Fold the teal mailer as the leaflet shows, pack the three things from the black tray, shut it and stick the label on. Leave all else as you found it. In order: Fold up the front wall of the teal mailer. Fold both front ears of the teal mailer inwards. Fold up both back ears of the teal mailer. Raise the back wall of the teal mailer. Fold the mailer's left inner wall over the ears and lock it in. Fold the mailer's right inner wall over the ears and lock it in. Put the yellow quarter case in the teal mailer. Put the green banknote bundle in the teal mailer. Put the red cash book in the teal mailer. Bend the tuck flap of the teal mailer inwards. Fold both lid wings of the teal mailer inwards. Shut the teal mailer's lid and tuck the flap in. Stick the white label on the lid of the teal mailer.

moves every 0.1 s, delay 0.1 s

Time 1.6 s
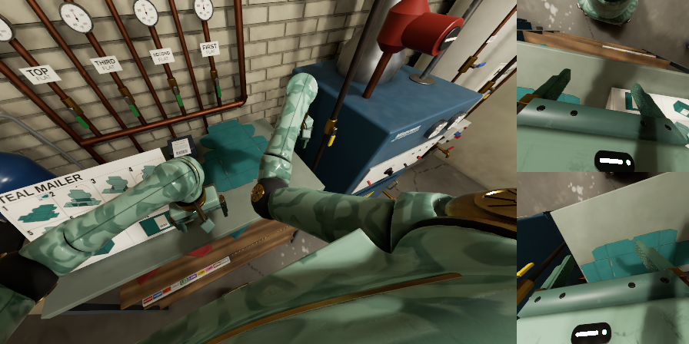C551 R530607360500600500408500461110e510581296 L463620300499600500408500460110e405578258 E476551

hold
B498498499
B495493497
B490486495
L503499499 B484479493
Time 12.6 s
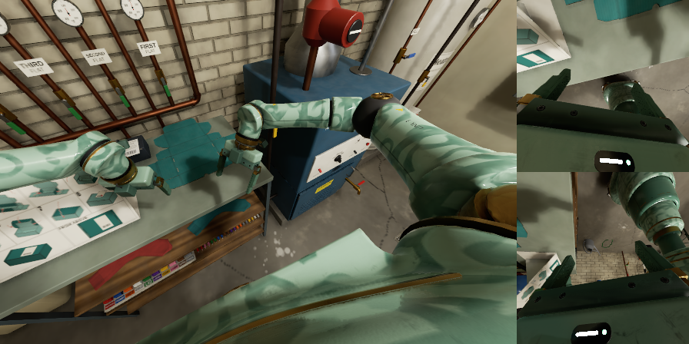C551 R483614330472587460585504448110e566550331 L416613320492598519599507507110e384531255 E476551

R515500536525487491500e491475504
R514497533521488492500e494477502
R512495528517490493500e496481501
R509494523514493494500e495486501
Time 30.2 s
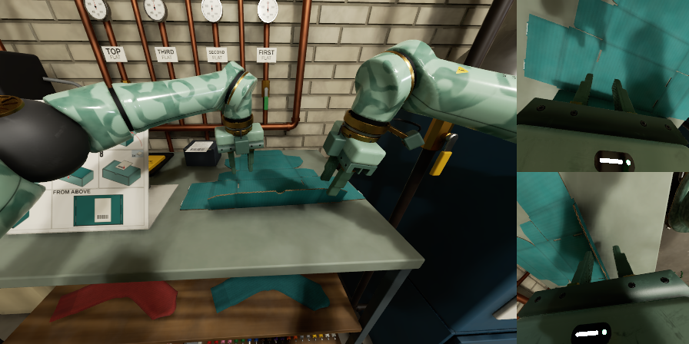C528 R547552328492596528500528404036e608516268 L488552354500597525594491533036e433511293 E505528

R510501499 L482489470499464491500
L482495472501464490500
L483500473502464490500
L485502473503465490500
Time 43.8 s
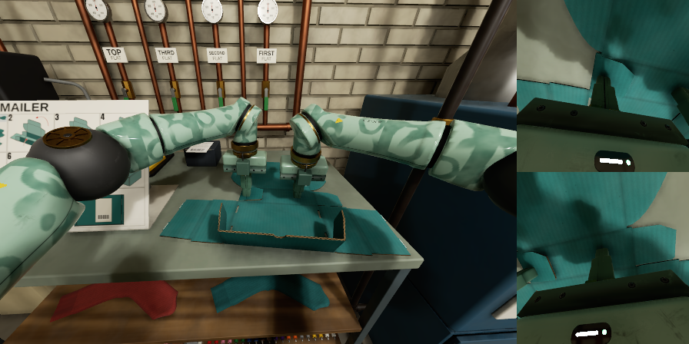C528 R532574351502597523600500491000e578521285 L493572353500600500599500490000e447522298 E505528

R519495495497500500500
R540483491494501500500
R557480489490501501500
R562492488486500501500
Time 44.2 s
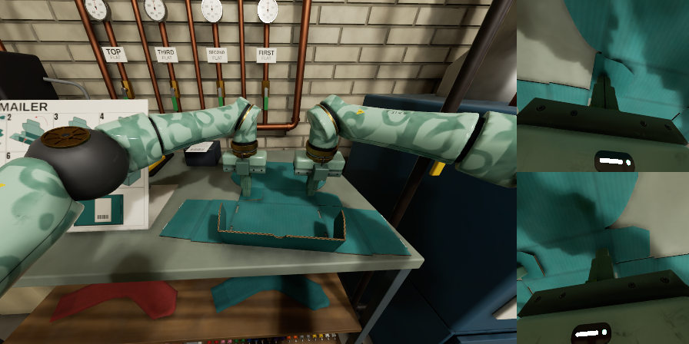C528 R543569348502599517600500491000e584518282 L493572352501600500599499490000e446522297 E505528

R557508491487500501500
R546519494490501501500
R526519497
R509514499
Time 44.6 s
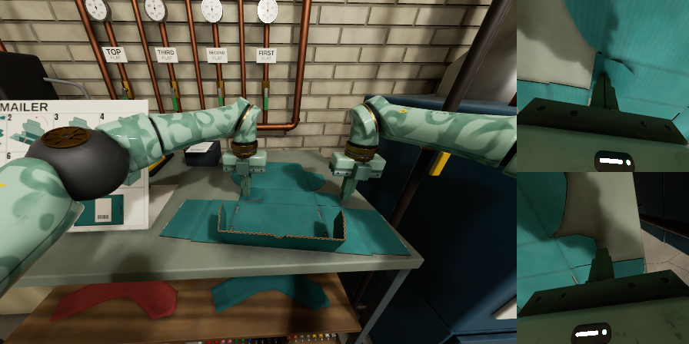C528 R565574344499600500599501490000e595520278 L493572352501600500599499490000e446522297 E505528

R501507501499500499500
R498504501
R492504501
R486504502
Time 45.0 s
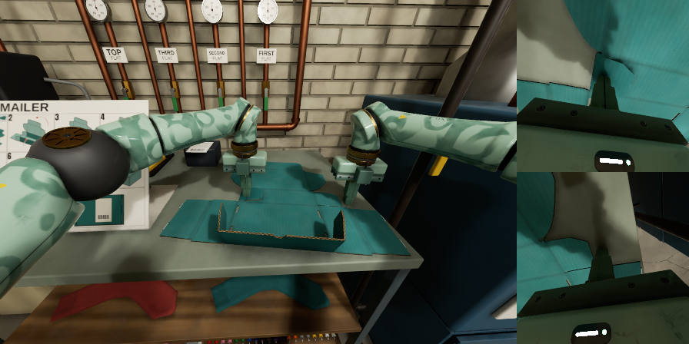C528 R565575344500600500599500490000e594521279 L493572352500600500599500490000e446522298 E505528

R486504502
R491503502
R494498501
R493492501
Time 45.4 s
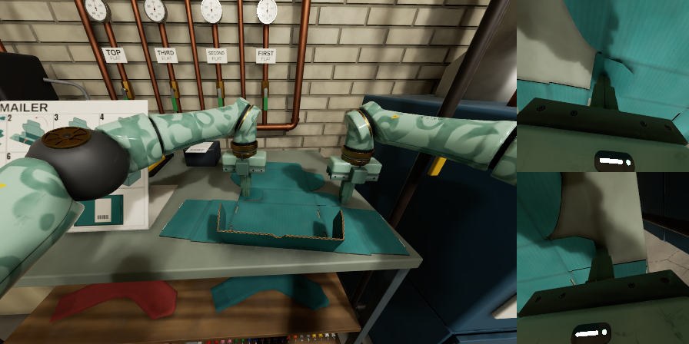C528 R563575344501600499599499490000e593521279 L493572352500600500599500490000e446522298 E505528

R491485501
R490482501
R487482501
R484483501
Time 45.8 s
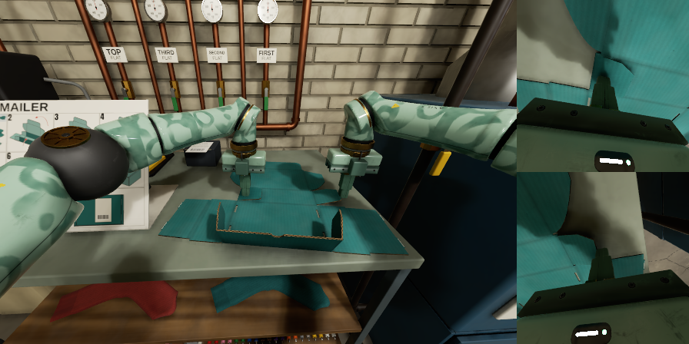C528 R561568344501600499599499489000e590517279 L493572353500600500599500490000e446522297 E505528

R479485502
R474489502
R469496502
R468506503
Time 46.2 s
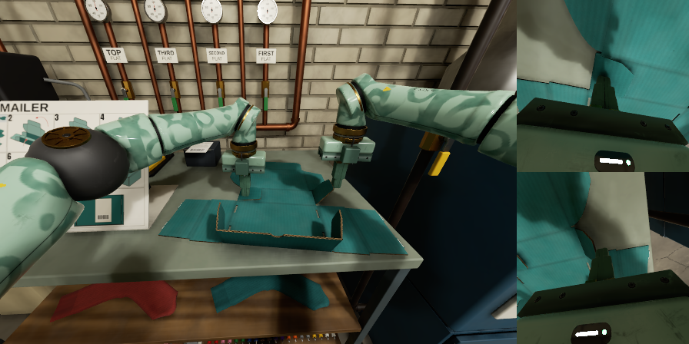C528 R552562345501600499599499490000e582514281 L493572353500600500599500490000e446522298 E505528

R474510503
R479515502
R485519502
R490520501
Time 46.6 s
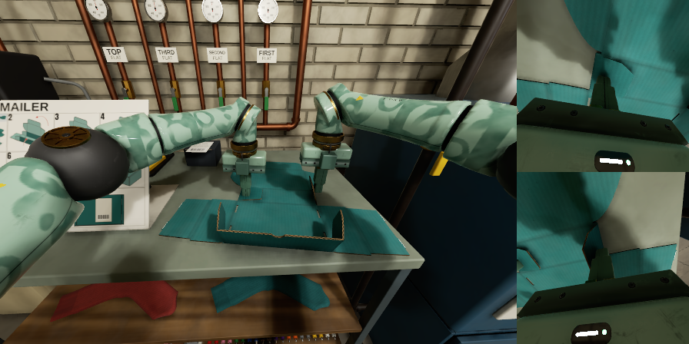C528 R543568346500600499599499490000e577518284 L493572352500600500599500490000e446522297 E505528

R494519501
R497517501
R499511501
hold
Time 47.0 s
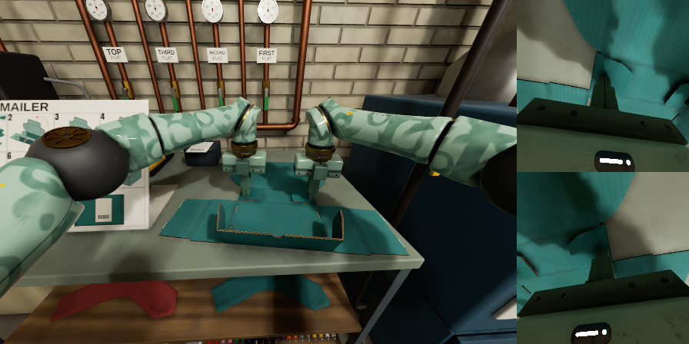C528 R541574346500600500599500490000e577521285 L493572353500600500599500490000e446522298 E505528

hold
R508485500500500500500 L495485500
R515465501501500500536 L489464502500500500536
R514451505504500499500 L490450508503500500500
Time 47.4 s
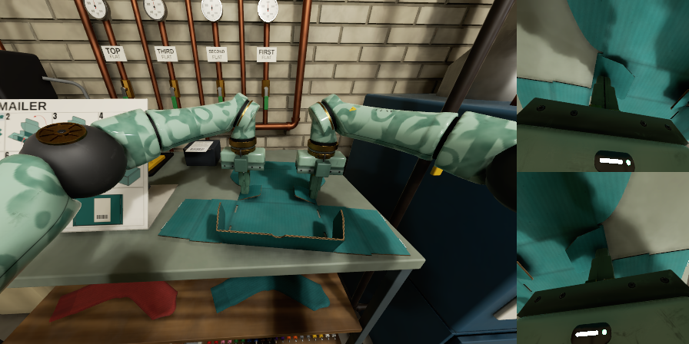C528 R544567346500600500599500490012e578516282 L491565352500600500599500490001e446517295 E505528

R507452509505500499500 L495452511505500499500
R502472508 L499472508
R501491503 L499491504501500500500
hold
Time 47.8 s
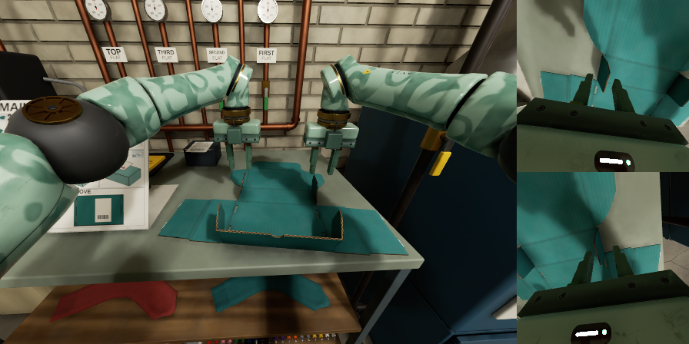C528 R546554349500600504599500490036e573511281 L489552356501600504599499490036e452513293 E505528

R500499499
hold
hold
hold
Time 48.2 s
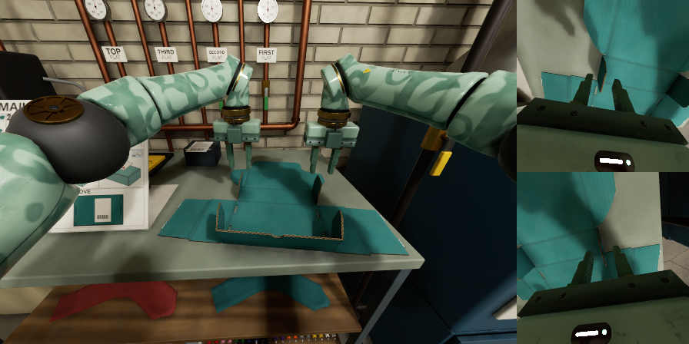C528 R546554349501600504599500490036e573511281 L489552356501600505599500490036e452513293 E505528

L500500499
R500502500501500500500
R498514505
R496526508501500500500
R496529507498500500500
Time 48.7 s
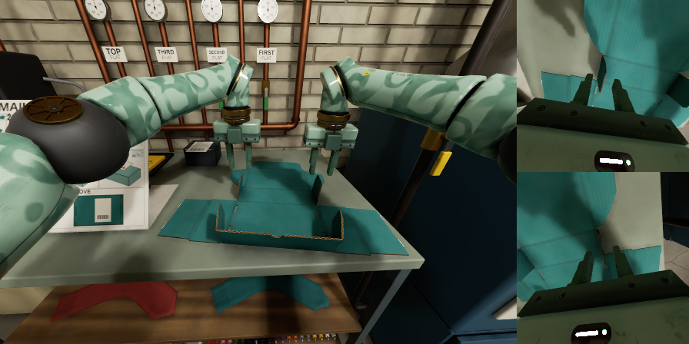C528 R545558351501600505599500490036e573515283 L489552356501600505599500490036e452513294 E505528

R499523503494500501464
R500512499
hold
R500499499
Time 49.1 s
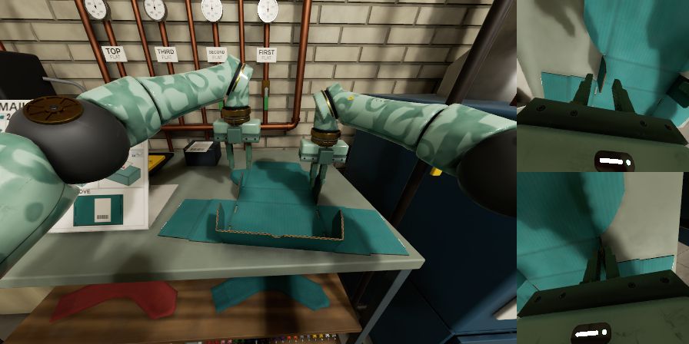C528 R544566352500600500599500490003e570519285 L489552356501600505599500490036e452513293 E505528

R500499499501500499500 L500499498501500500500
R500497497508500498500 L498498492503500500500
R500493495517500498500 L496495484505500500500
R500491492522500499500 L496493479507500500500
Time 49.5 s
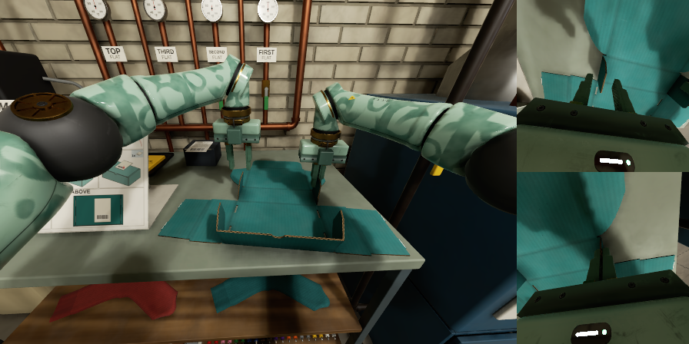C528 R545565352502600508599499489002e579516282 L489552354501600508599500490036e443510293 E505528

R499490490525500499500 L495493476508500499500
R498490488528499498500 L495497477506500499500
R497491486529499497500 L497508488497500500500
R498494485529500497500 L500519499489500501500
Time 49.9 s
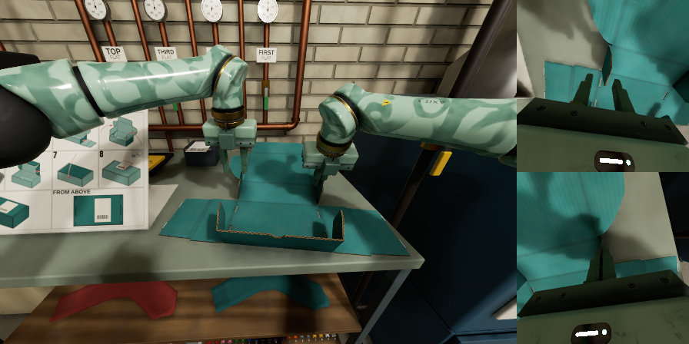C528 R544561348505589546599500489002e597513274 L487550345502599517599500490036e431508292 E505528

R499497485529500497500 L501522503488500501500
R498498486526499498500 L501517501491500501464
R498499490514499499500 L500508499
R499500497504500499500 L500502499499500500500
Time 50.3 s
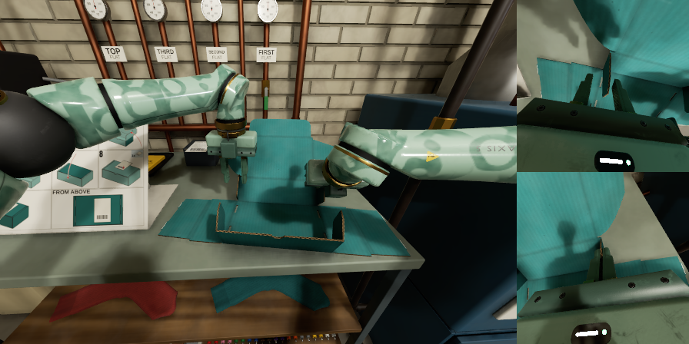C528 R543559342508564577599501490002e604513269 L487558346500600502600500490022e437512294 E505528

hold
R500501500500500500538
hold
hold
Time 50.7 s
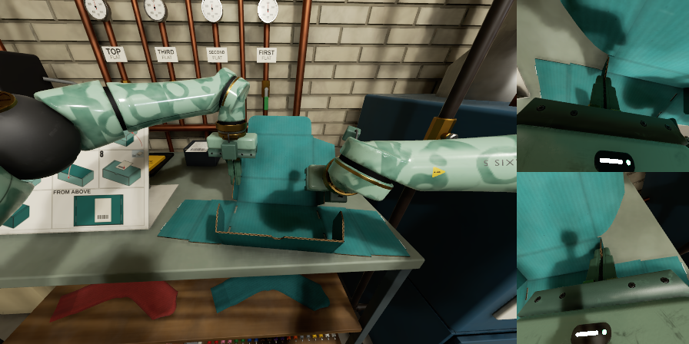C528 R543560342508564577599500489031e604513270 L487559346500600502600500490002e437512294 E505528

hold
R499495494
R498484481
R497476467499500500500 L500500499503500500500
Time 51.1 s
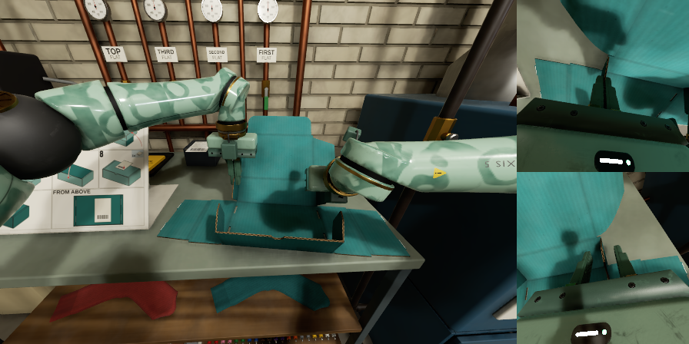C528 R543558340508563577599500489040e604511268 L487558346500600501600500490002e437512294 E505528

R498478456495500500500 L499501494512500499500
R499491452492500500500 L498502490521500498500
R498518457494500500500 L497503488524501498500
R498539467497500500500 L498504488523501498500
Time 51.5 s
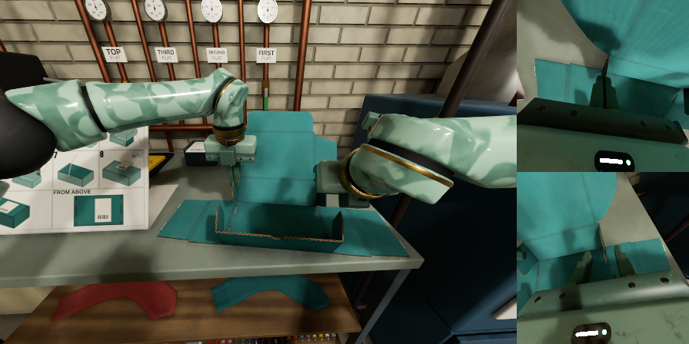C528 R542552322507568573599500490040e607506263 L487559343502597522600500490002e423511292 E505528

R499544482 L499506489523500498500
R499533494 L499507489523500498500
R500517499 L498509489522500498500
L499510490519501498500
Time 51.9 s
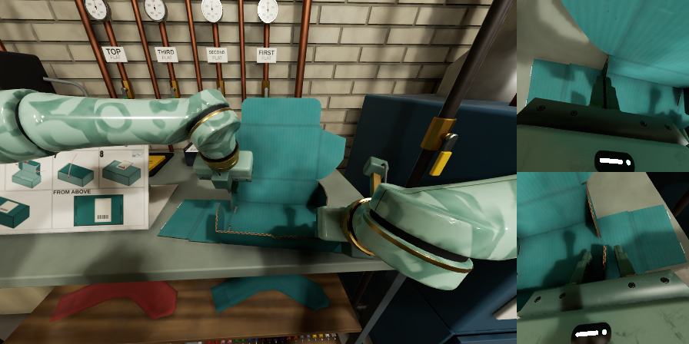C528 R541568315507569572599500490040e607512267 L486560338505583556600500490002e413512288 E505528

L500511494510501499500
R500499502 L500512498
R501499511
R501498519
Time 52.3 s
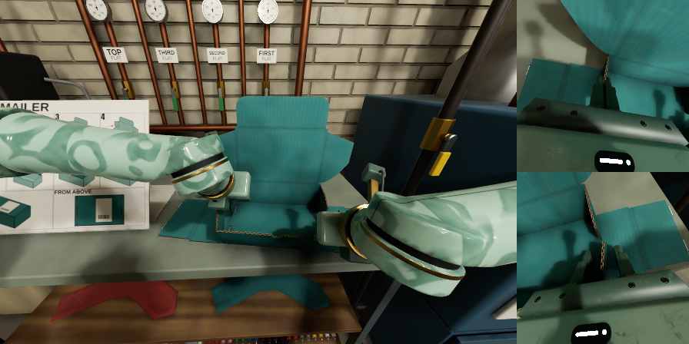C528 R542568316507569572599500490040e607513267 L486562337507572569599500490002e411513289 E505528

R502495521e499499500
R502494520
R500495520
R499496518500500500460
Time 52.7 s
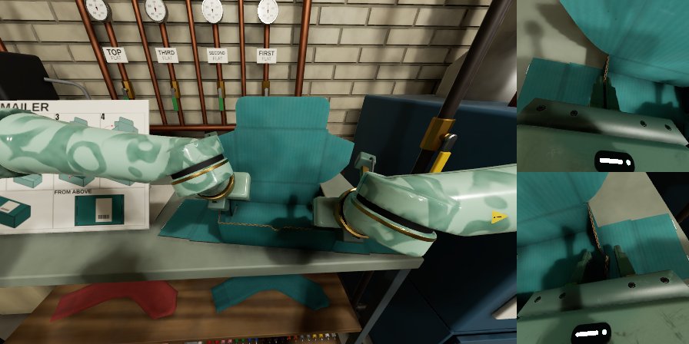C528 R542566324507570571599500490040e606513268 L486562336507572569599500490002e411513288 E505528

R499498511
hold
hold
hold
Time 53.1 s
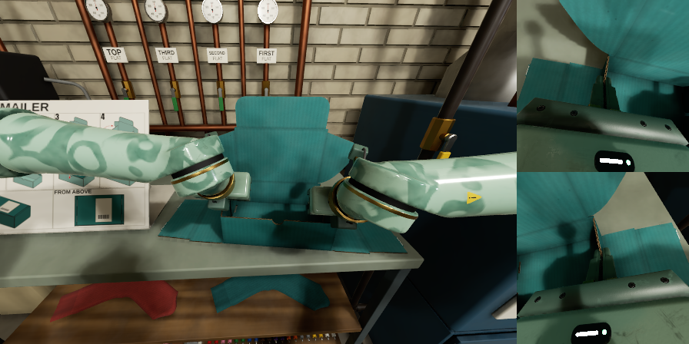C528 R542565328507570571600500490003e606513268 L486562336507572569599500490002e411513288 E505528

R501503501
R500504500
R500505500
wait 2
R501503500 L500505501
R502501500 L501501501
R509500498 L508500500
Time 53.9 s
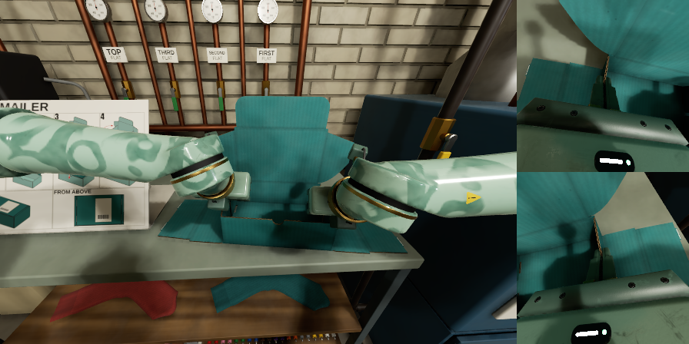C528 R542565328507570571600500490003e606513268 L486562336507573568599500490002e412512288 E505528

R517500497 L516500498
R523500496 L522500496
R527500495 L526500495
R528500495 L527500495
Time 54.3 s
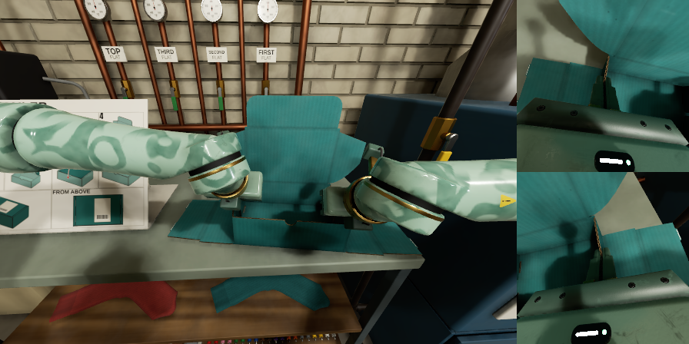C528 R550565326507570571600500490003e613515262 L495562335507574567599500489002e420511290 E505528

R528500495 L527500495
R524500496e518504481 L523500496
R519501497 L518501497499500500528
R511503498 L510501498
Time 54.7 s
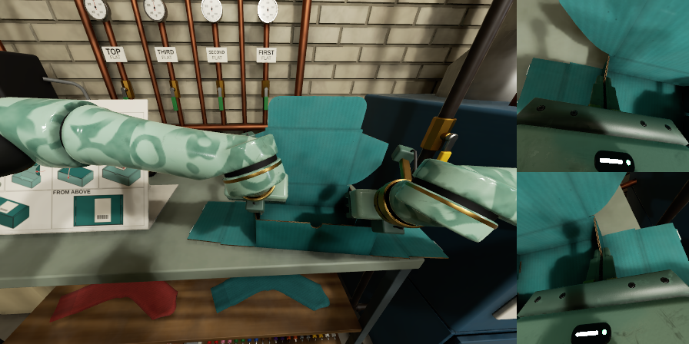C528 R561565324507570571600500490003e621517254 L505562334507574567599500490009e430511293 E505528

R504505499 L503497496
L498480482
L492465470
L471474481
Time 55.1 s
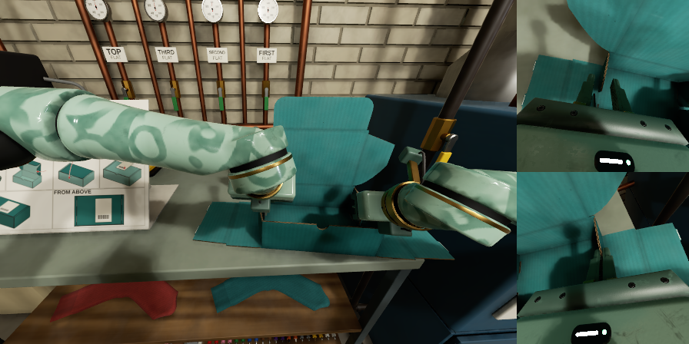C528 R562566324507569572600500490003e622518254 L505555327507574567599500489030e429505290 E505528

L449492499498500501500
L442503508491500501500
L447506507483500502470
L453514505473499503500
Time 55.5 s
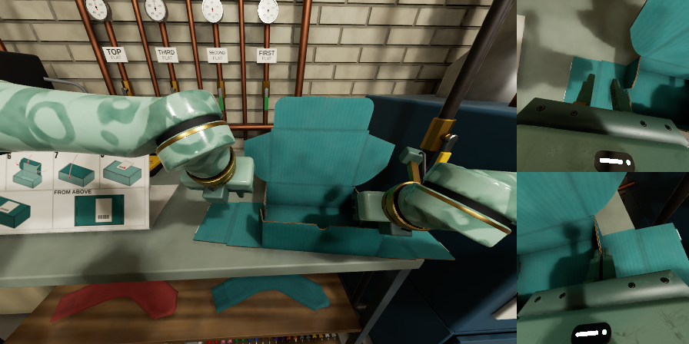C528 R562565324507569572600500490003e622518254 L482554328506582557599500489019e408508284 E505528

L456522504465499504500
L461530503462499504500
L468533502464500503500
L481522501477500502500
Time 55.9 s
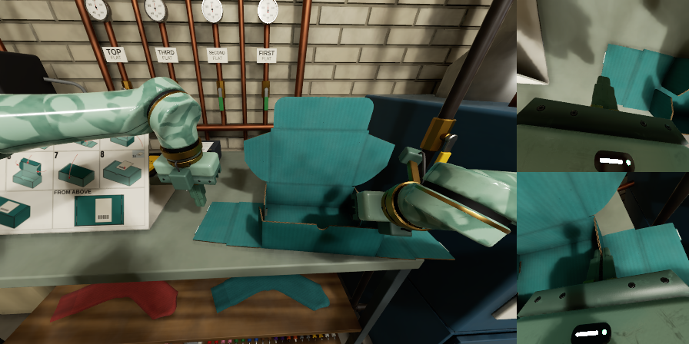C528 R562565324507569572600500490003e622518254 L465566329501600506600499490000e405515286 E505528

hold
L500500500
hold
hold
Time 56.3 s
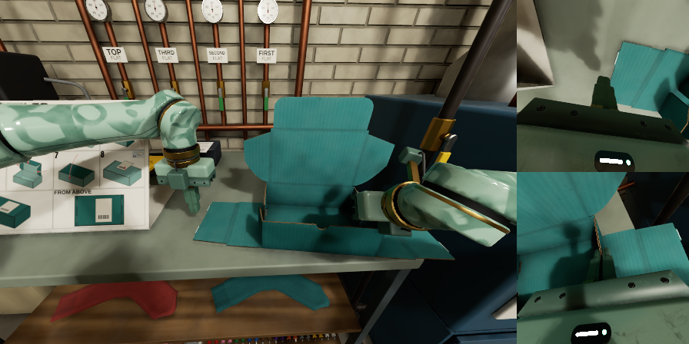C528 R562565324507569572600500490003e622518254 L464568329500600500600500491000e406515287 E505528

L500500500
hold
L499500501
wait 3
L502509500
